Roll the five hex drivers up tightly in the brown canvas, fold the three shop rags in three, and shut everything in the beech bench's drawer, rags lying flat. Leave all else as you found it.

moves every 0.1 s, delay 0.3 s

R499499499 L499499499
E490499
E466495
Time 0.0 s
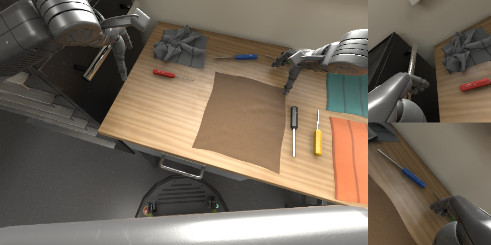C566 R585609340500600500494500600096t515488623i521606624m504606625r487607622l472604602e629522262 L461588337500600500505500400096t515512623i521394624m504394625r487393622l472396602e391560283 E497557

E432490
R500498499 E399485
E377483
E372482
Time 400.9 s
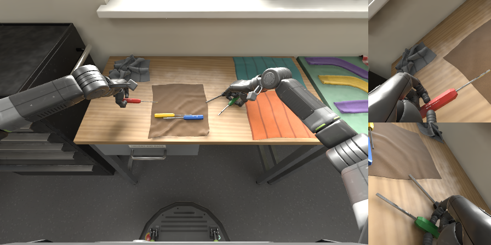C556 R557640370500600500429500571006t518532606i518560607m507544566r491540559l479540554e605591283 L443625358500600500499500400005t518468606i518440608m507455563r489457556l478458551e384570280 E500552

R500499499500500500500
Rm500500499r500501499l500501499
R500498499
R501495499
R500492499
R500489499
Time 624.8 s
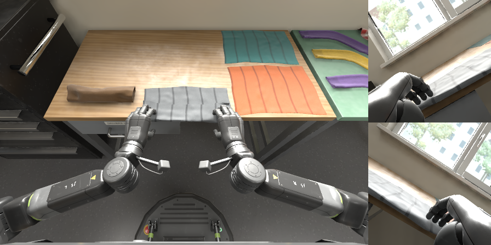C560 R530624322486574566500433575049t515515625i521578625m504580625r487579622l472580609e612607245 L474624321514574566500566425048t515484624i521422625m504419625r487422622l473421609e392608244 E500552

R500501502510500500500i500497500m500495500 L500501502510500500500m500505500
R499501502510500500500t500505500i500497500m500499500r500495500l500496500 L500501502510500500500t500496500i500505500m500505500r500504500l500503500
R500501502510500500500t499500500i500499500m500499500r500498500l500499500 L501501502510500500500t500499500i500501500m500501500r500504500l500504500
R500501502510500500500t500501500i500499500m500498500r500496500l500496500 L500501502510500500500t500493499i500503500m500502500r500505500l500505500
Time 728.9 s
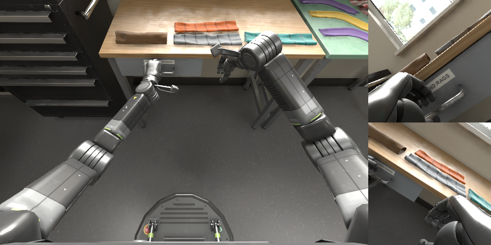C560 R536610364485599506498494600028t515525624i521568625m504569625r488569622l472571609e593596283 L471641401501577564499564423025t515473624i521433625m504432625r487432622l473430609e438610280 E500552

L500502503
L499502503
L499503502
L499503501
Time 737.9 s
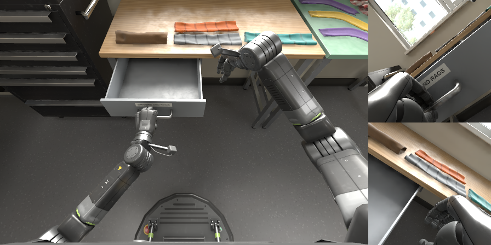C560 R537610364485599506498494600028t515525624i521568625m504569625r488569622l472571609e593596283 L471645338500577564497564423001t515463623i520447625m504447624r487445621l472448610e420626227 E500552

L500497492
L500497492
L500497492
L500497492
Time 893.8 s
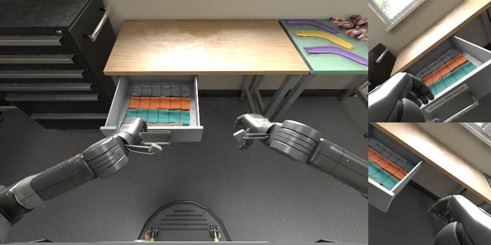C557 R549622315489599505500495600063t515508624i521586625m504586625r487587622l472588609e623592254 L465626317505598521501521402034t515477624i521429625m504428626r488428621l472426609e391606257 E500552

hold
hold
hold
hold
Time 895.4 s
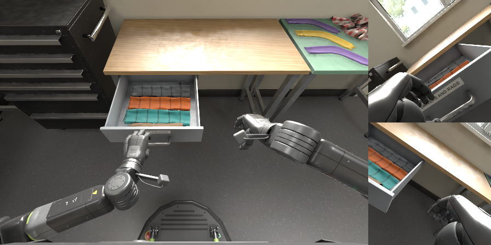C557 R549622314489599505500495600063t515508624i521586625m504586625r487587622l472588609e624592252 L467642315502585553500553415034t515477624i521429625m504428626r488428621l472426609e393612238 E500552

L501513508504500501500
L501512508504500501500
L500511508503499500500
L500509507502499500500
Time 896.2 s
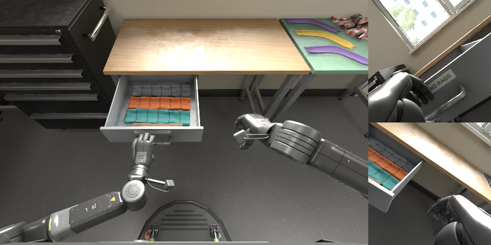C557 R549622314489599505500495600063t515508624i521586625m504586625r487587622l472588609e624592252 L469653321500577564500564423034t515477624i521429625m504428626r488428621l472426609e399616238 E500552

L500506506
L500506505
L499505504
hold
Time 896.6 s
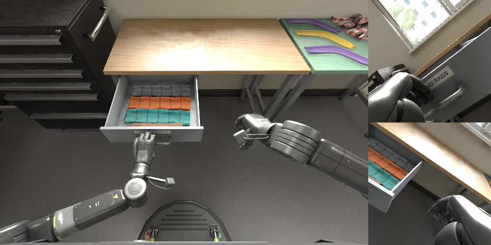C557 R549622314489599505500495600063t515508624i521586625m504586625r487587622l472588609e624592252 L469656323500577564500564423034t515477624i521429625m504428626r488428621l472426609e400617239 E500552

L500501501
L500500501
Lm500500499
hold
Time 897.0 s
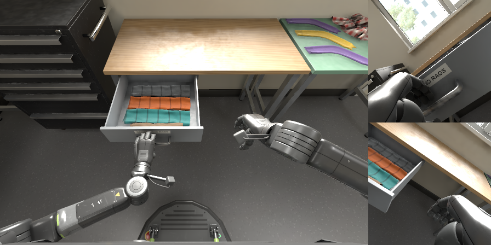C557 R549622314489599505500495600063t515508624i521586625m504586625r487587622l472588609e624592252 L468657325500577564501564423034t515477624i521429625m504429626r488428621l472426609e400617239 E500552

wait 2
Lt500495500i500504501m500504501r500505500l500505500
Li500504500
Lt500495500i500505500m500504500r500505500l500505500
Lt500495500i500506500m500505500r500505500l500505500
Lt500496500m500505500r500505500l500505500
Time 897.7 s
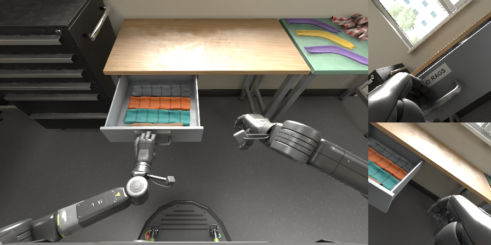C557 R549622314489599505500495600063t515508624i521586625m504586625r487587622l472588609e624592252 L469657325500577564501564423029t515475624i521431626m504431625r488431622l472429609e400617239 E500552

Lt500496500i500506500m500505500r500505500l500505500
Lt500496500i500506500m500505500r500505500l500505500
Lt500496500i500506500m500505500r500505500l500505500
Lt500495500i500506500m500505500r500505500l500505500
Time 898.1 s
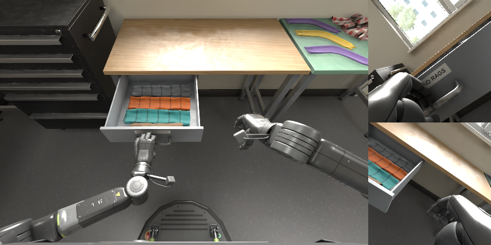C557 R549622314489599505500495600063t515508624i521586625m504586625r487587622l472588609e624592252 L469658325500577564500564423017t515469624i521437626m504437625r488437622l472435609e400617239 E500552

Lt500495500i500506500m500505500r500505500l500505500
Lt500495500i500506500m500505500r500505500l500505500
Lt500499499i500504499r500501500l501505500
Lt501486495i499509496m500502498r500503499l501506500
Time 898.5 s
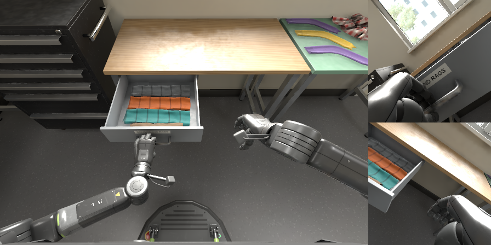C557 R549622314489599505500495600063t515508624i521586625m504586625r487587622l472588609e624592252 L469658325500577564500564423007t515465625i521444626m504443626r488443622l472441609e400617239 E500552

Lt503473488i498514493m500505496r501504498l501503500
Lt505465482i498518491m500507495r501505498l501503499
Li499517492r501505498l501504499
Lt504468483m501506497
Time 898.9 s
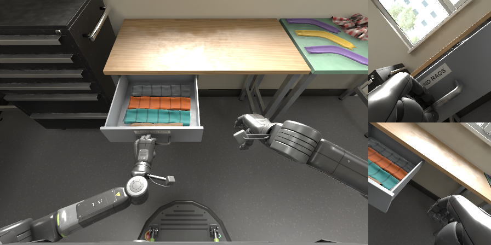C557 R549622314489599505500495600063t515508624i521586625m504586625r487587622l472588609e624592252 L469658325500577564500564423001t515463624i521448625m504448625r487446622l472447610e400617239 E500552

Lt504468484
Ll501505498
Lm500505498
hold
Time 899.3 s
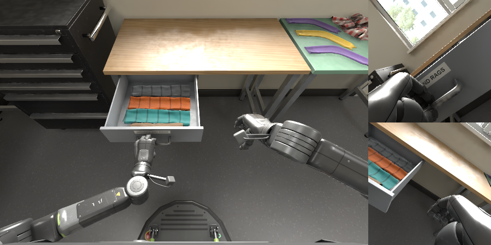C557 R549622314489599505500495600063t515508624i521586625m504586625r487587622l472588609e624592252 L468658325499577564500564423000t516461624i522449625m504449624r488446622l472446610e401617239 E500552

L500498501
L500498505
L500498509
L500498513
L500498515
L500498517
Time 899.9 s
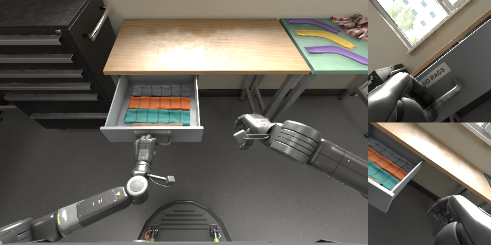C557 R549622314489599505500495600063t515508624i521586625m504586625r487587622l472588609e624592252 L468658326499577564499564423000t516462624i522449625m504450624r488447621l472447610e401617240 E500552

L500498518
L500498519
L500498521
L500498522
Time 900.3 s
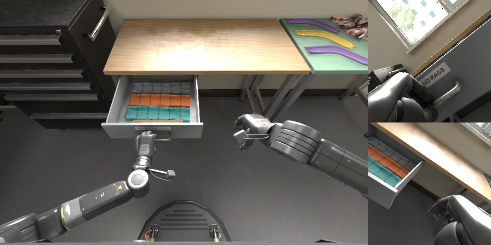C557 R549622314489599505500495600063t515508624i521586625m504586625r487587622l472588609e624592252 L468658331499577564499564423000t516462624i522450625m504450624r488447621l472447610e402618242 E500552

L500498523
L500498524
L500498525
L500498525
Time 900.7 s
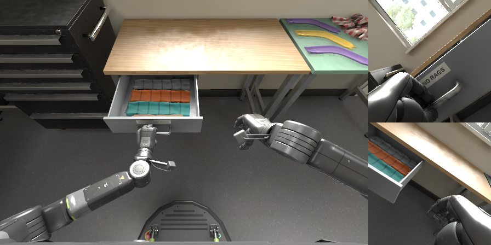C557 R549622314489599505500495600063t515508624i521586625m504586625r487587622l472588609e624592252 L468658340499577564499564423000t516462624i522450625m504450624r488447621l472447610e405618248 E500552

L500497526
L500497526
L500497526
L500497526
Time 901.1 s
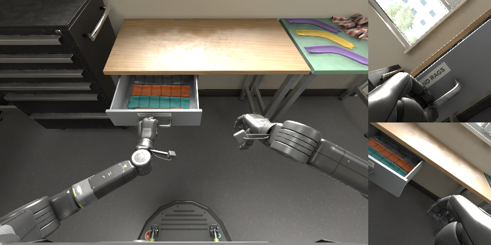C557 R549622314489599505500495600063t515508624i521586625m504586625r487587622l472588609e624592252 L468658350499577564499564423000t516462624i522450625m504450624r488447621l472447610e408618254 E500552

L500498527
L500497527
L501497526
L501497526
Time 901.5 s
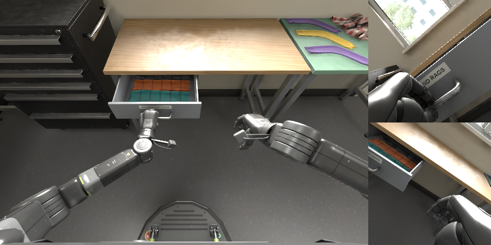C557 R549622314489599505500495600063t515508624i521586625m504586625r487587622l472588609e624592252 L468658360499577564500564423000t516462624i522450625m504450624r488447621l472447610e411618258 E500552

L500497525
L500497524
L501497524
L501497523
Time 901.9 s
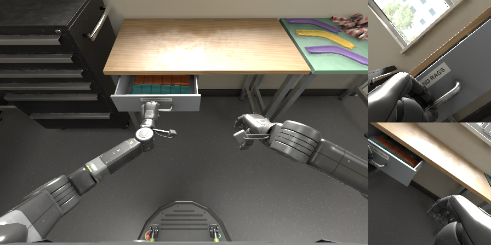C557 R549622314489599505500495600063t515508624i521586625m504586625r487587622l472588609e624592252 L468658373499577564499564423000t516462624i522450625m504450624r488447621l472447610e418617267 E500552

L501497522
L501497521
L500497521
L501497519
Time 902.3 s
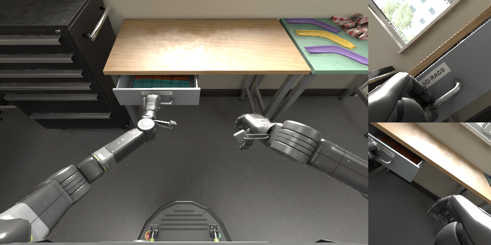C557 R549622314489599505500495600063t515508624i521586625m504586625r487587622l472588609e624592251 L468658383499577564500564423000t516462624i522450625m504450624r488447621l472447610e423615273 E500552

L501497517
L501497516
L501497515
L501497513
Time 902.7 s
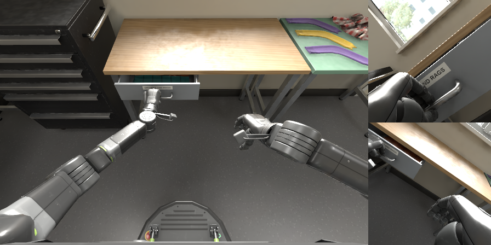C557 R549622314489599505500495600063t515508624i521586625m504586625r487587622l472588609e624592251 L468658391499577564500564423000t515462624i522450625m504450624r488447621l472447610e429613279 E500552

L501497511
L501497510
L501497507
hold
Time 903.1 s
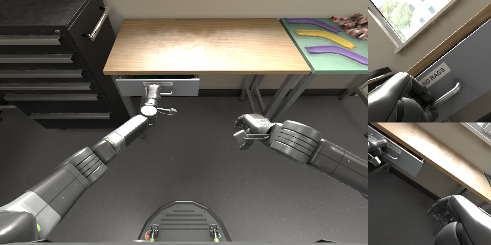C557 R549622314489599505500495600063t515508624i521586625m504586625r487587622l472588609e624592251 L468658398499577564499564423000t515462624i522450625m504450624r488447621l472447610e433610283 E500552

hold
hold
L501497499
L501497500
